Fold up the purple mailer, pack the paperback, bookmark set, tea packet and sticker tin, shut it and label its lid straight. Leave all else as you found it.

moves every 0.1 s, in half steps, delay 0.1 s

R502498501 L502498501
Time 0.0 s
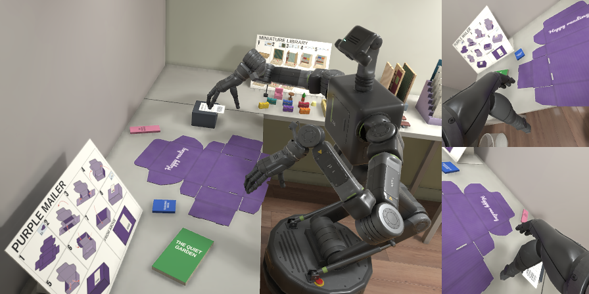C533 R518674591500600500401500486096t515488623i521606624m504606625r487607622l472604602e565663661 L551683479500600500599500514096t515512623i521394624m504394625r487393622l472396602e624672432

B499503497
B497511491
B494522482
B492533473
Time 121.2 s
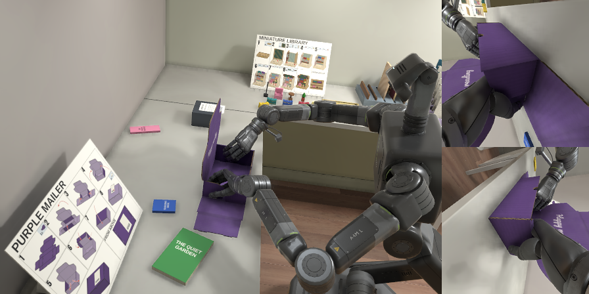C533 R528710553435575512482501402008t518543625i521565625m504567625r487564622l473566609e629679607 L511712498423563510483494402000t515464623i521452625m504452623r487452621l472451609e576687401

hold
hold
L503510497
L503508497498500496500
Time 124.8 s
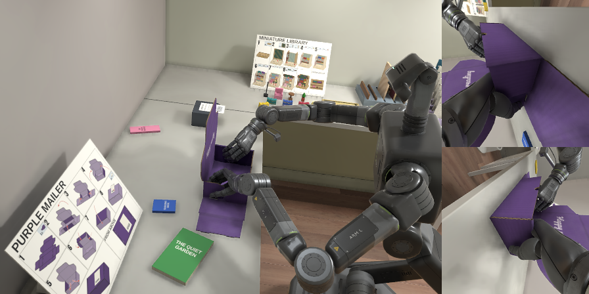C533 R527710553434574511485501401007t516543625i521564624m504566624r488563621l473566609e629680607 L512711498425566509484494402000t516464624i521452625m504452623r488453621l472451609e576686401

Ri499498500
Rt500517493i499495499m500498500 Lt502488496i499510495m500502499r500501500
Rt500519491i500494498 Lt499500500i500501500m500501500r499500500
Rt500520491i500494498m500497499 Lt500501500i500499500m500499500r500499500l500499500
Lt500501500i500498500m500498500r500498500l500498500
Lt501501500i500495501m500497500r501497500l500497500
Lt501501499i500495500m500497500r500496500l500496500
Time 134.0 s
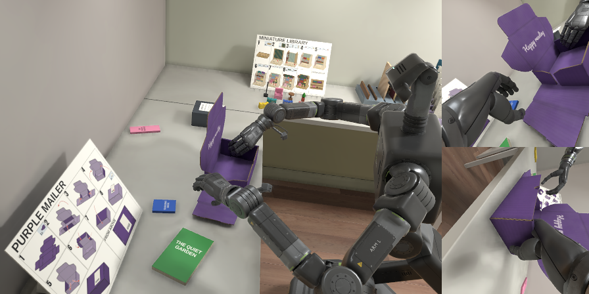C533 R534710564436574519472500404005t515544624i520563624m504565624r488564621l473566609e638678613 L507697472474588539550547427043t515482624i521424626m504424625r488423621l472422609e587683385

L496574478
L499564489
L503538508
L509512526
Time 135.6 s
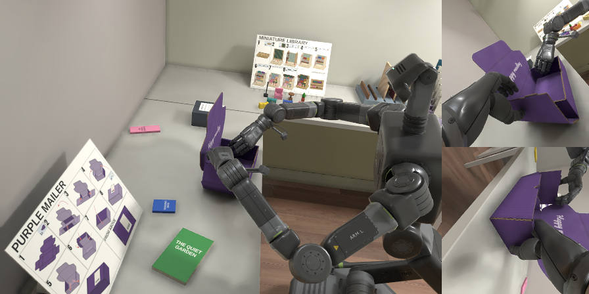C533 R534710564436574519472500404005t515544624i520563624m504564624r488564621l473566609e638678613 L518683504492587549514550414042t515482624i521424626m504424625r488423621l472422609e571683407

L525502581
L518506561
L505498510t501501500
L492486461r500502500
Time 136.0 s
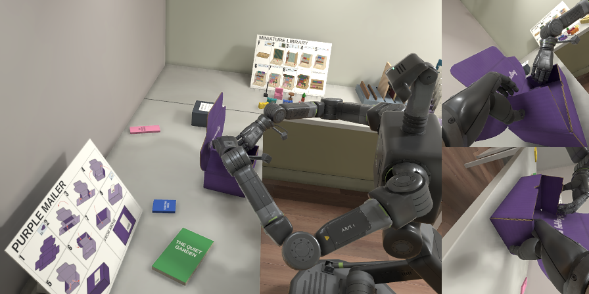C533 R534710564436574519472500404005t515544624i520563624m504565624r488564621l473566609e638678613 L521684515492587549513550414044t515483625i521424626m504424625r488423621l472422609e568684414

L479480418t503497500
L475484398
L477492390t501499500
L483498386500496500500e531490434
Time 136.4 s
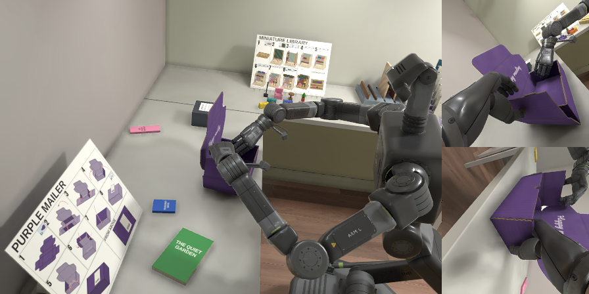C533 R534710564436574518472500404005t515544624i520563624m504565624r488564621l473566609e638678613 L517681496492587550513550414041t517481625i521424626m504424625r488424621l472422609e572683404

L493506387500494500500t498501500e539490428
L498508390500492500500
L502508403500492500500
L503506423498494499500
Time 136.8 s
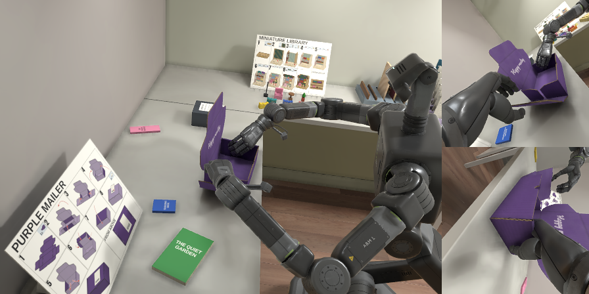C533 R534710564436574519472500404005t515544624i520563624m504565624r488564621l473566609e638678613 L515683474489586549518551416042t515481624i521424626m504424625r488424621l472422609e581681389

L503502457
L502500486
L502498501500500500500
hold
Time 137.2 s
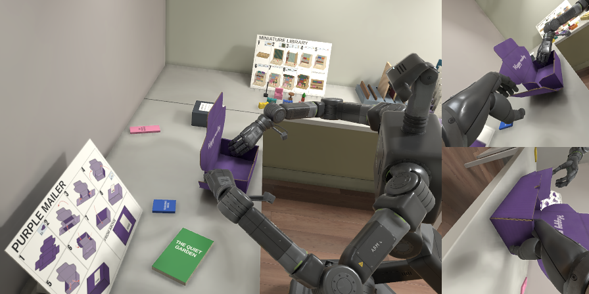C533 R534710564436574519472500404005t515544624i520563624m504565624r488564621l473566609e638678613 L516683468489587549519550416042t515481624i521424626m504424625r488424621l472422609e584681386

hold
L503528500502502501500
L504558498504502501500
L504576501507502501500
L506568508509504502500
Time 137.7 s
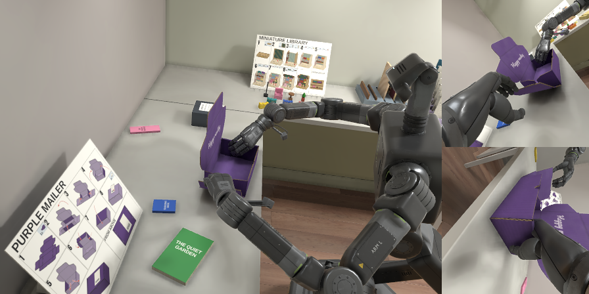C533 R534710564436574519472500404005t515544624i520563624m504565624r488564621l473566609e638678613 L516691468489585551518552416042t515481624i521424626m504424625r488424621l472422609e587686386

L512538529506506502500
L516500551502508501500e486508519
L516476564500512500500e472496529
L514470566500516500500
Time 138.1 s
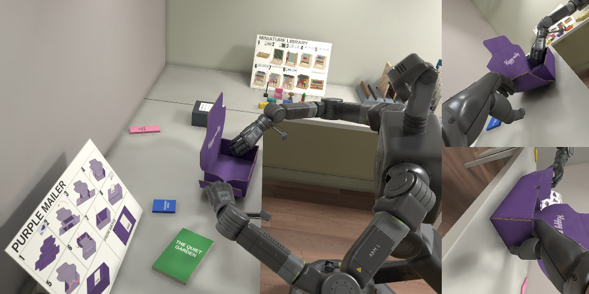C533 R534710564436574519472500404005t515544624i520563624m504565624r488564621l473566609e638678613 L518697475491584554513555418042t515481624i521424626m504424625r488424621l472422609e585689390

L513472564503522500500
L510476562504530501500
L507482562504534501500
L507488562503532500500
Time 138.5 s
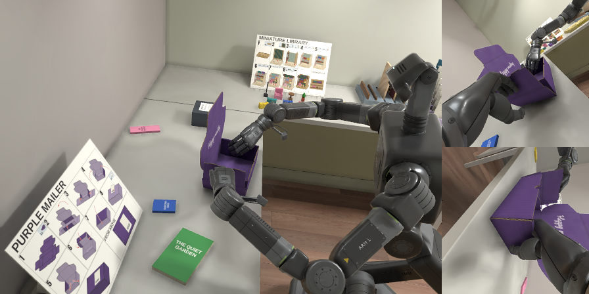C533 R534710564436574519472500404005t515544624i520563624m504565624r488564621l473566609e638678613 L520692488501582557499557418042t515481624i521424626m504425625r488424621l472422609e576689403

L508498558504530498500
L508504555504528498500
L510508552503520500500
Rt502516493r500498500 L512512547502512501500
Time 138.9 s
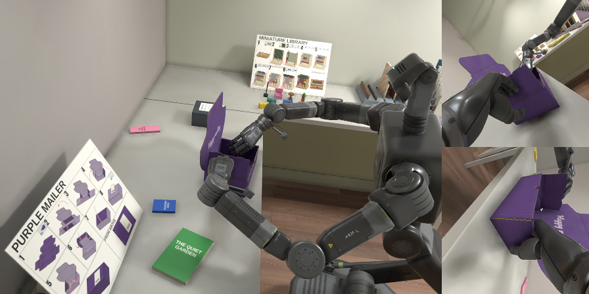C533 R534710564436574519472500404005t515544624i520563624m504565624r488564621l473566609e638678613 L522692500514581558482559421041t515481624i521426625m504424625r488424621l472422609e570688416

L511514539492504503500i500497500
L509516532482500505500i500495500
L507514525471500509500i500495500
Ri501492498r500497499 L504512520464500511500
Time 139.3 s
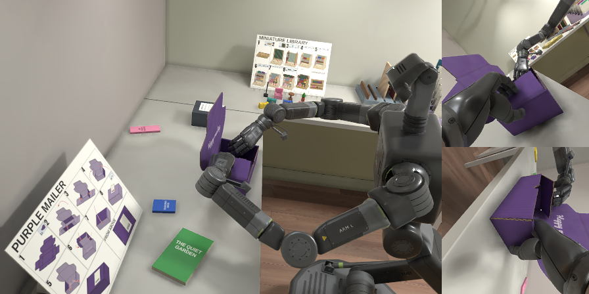C533 R534710564436574519472500404005t516544624i520563624m504565624r488564622l473566609e638678613 L523695507513585551478553418041t515482625i521424625m504426624r488424621l472422609e568686421

L502510515461500511500i501500500m500498501e477458511
L502512513461498511500i500501500m500497501e478458516
L503520508461498511500
L503526508462500510500i500501500m500498501
